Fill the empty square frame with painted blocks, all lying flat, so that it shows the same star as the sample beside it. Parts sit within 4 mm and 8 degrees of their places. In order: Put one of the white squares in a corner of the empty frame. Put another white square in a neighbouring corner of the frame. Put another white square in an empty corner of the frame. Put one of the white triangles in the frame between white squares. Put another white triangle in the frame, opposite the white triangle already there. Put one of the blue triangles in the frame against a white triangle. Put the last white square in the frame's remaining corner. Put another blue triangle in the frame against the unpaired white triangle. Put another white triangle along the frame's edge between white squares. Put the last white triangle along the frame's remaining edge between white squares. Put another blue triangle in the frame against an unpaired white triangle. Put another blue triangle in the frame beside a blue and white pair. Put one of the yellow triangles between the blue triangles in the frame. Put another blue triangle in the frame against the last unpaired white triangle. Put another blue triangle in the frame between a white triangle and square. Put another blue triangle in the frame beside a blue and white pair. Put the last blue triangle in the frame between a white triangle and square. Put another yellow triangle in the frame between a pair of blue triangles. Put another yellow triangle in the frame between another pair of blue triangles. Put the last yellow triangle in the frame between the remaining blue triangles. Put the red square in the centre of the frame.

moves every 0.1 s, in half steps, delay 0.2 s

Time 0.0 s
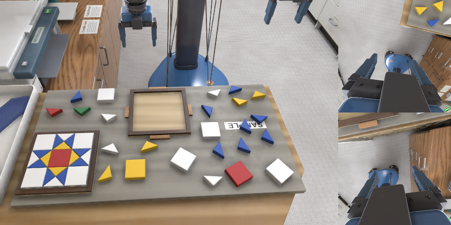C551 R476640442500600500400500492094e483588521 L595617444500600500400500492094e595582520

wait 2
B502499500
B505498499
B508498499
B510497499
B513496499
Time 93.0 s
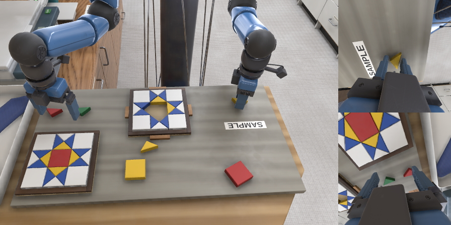C551 R422651371500600500402500518094e449613443 L562660393500600500526500596029e567618470

hold
L500484500
L498466500
L485462496500498500500
L468468490500494500500
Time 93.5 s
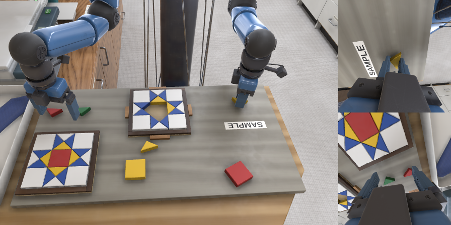C551 R422651370500600500402500518094e449613443 L562659392500600500526500596026e567618470

L439478482500490500500
L412488473500488500500
L393496470500486500500
L385498467500484502500
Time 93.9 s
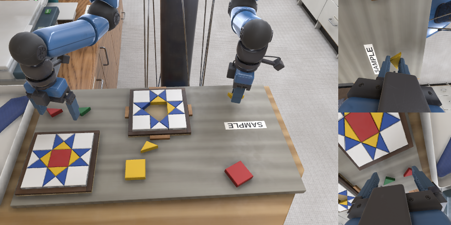C551 R422651371500600500402500518094e449613443 L554652390500600499522501598026e567618465

L380498466500482502500
L380500466500482502500
L380500464500484502500
L384502465500484502500
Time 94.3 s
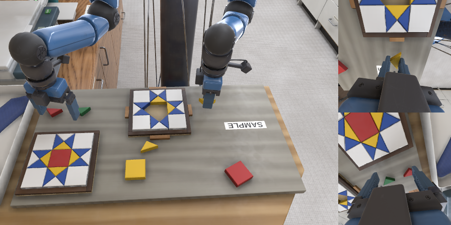C551 R422651370500600500402500518094e449613443 L529652383501600500510500599026e560616453

L397504469500484502500
L414506475498488502500
L441504484498492500500
L466504490500494500500
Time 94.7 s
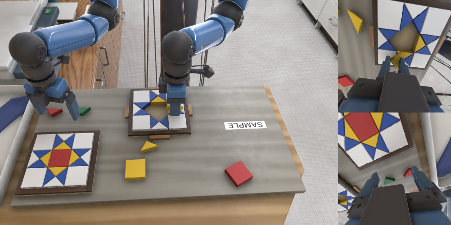C551 R422651370500600500402500518094e449613443 L505652376501600501498499600026e548611440

L485502494
hold
hold
hold
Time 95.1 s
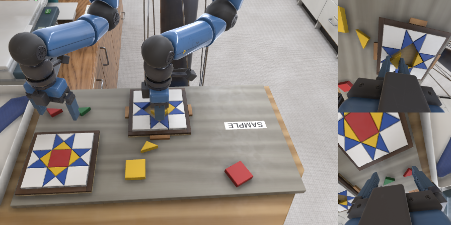C551 R422651371500600500402500518094e449613443 L495653373501600500493500600026e542608436

hold
L500506500
L500512502
L502516502
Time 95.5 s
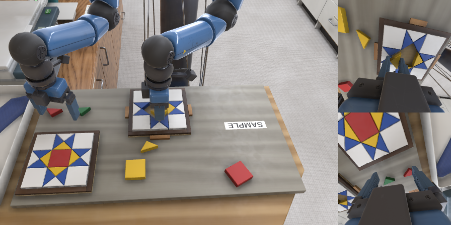C551 R422651370500600500402500518094e449613443 L495653373500600500493500600026e542608436

L502516500
L500512500
L500508500500500500506
hold
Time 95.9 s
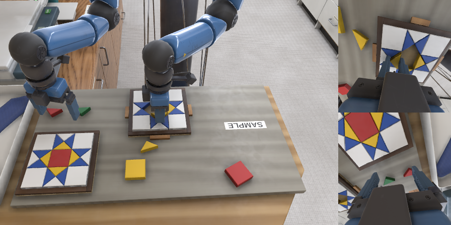C551 R422651370500600500402500518094e449613443 L496656373500600500493500600026e543608437

hold
L500500500
hold
hold
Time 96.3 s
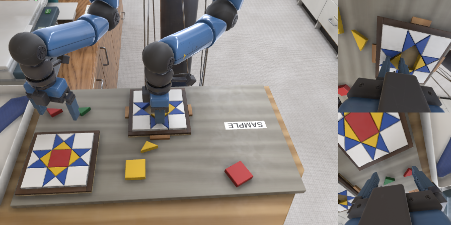C551 R422651371500600500402500518094e449613443 L496657373500600500493500600029e543608437

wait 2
L500492500
R502500500500500500460 L502484498
R516500496500506500460 L511480490498498500500
R533500492500514500460 L525482478500494500532
R562502482500528500500 L553488459500488500500
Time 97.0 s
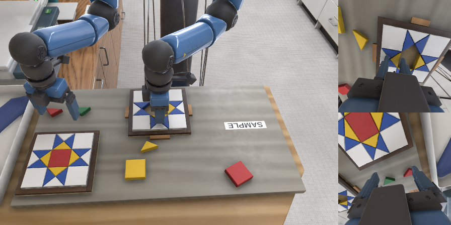C551 R422651370500600500402500518094e449613443 L496656373500600500493500600032e543608436

R587506472500540500460 L575494442500482500500
R606506466500546500469 L589498430500478500500
R616506464500550500500 L596500421500476500500
R618506464500554498500 L598500420500476500500
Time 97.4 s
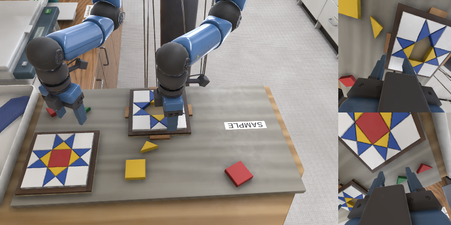C551 R435652367500600500407500537053e453613442 L506653365500600500485500599056e546607433

R618506462498554498500 L599500422500476500500
R618506462498554498500 L598500420498476500500
R616506464500552498500 L595500423498478500500
R603506468500546498500 L584504432500480498500
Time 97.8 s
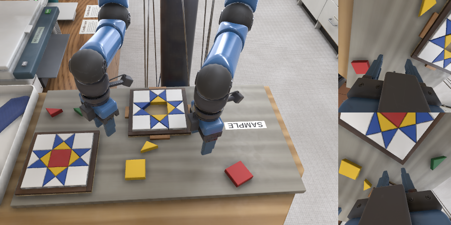C551 R458653359500600500426499567036e460612436 L525653349500600501469499595064e552603422

R585504474500538500500 L569508444500484498500
R558502482500526498500 L547508461498488500500
R533500490498516498500 L527504476498492500500
R514500496 L511500490
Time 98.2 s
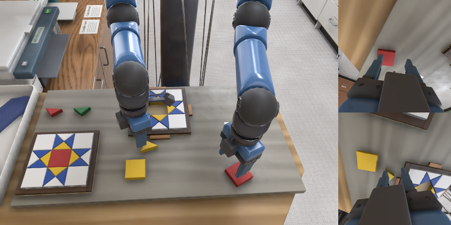C551 R483655351499600501458499591036e468608429 L546655332500600501453499588064e558595410

R504498499
hold
hold
hold
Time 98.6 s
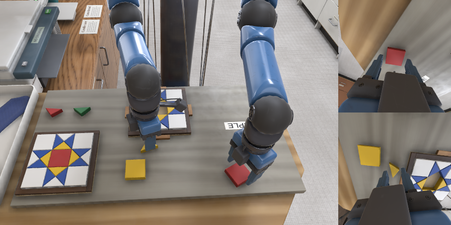C551 R488655350500600500464500593036e470607427 L550655329500600500450500586064e560593408

R500508502
R499514504
R499518504502502500500
R500520500
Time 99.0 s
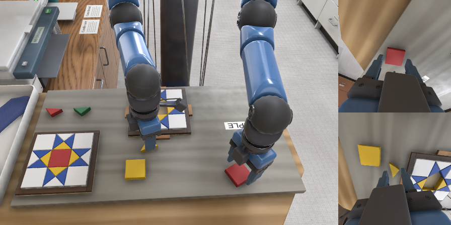C551 R488656350500600500464500593036e470607427 L550655329500600500450500587064e560593408

R500516500500500500500
R500508500
R500504500
hold
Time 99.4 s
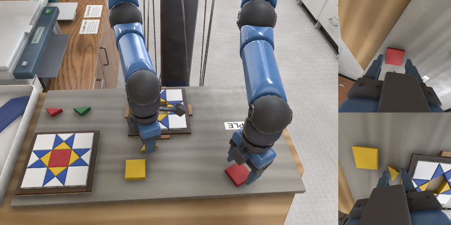C551 R488660350500600501465499594036e470607428 L550655329500600500450500587064e560593408

hold
R500498500500500500486
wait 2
R500500502
hold
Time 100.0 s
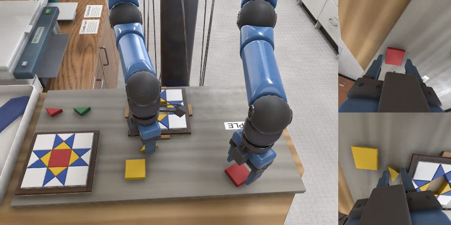C551 R488660350500600500465500594036e470607428 L550655329500600500450500587064e560593408

hold
R500500500
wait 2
R500482500
R500466502498498500500
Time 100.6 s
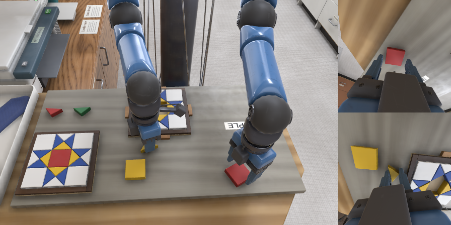C551 R488660350500600501465499594025e470607428 L550655329500600500450500587064e560593408

R499462510500490500500
R499468520500478500500
R495478539500458500500
R493488555500440500500
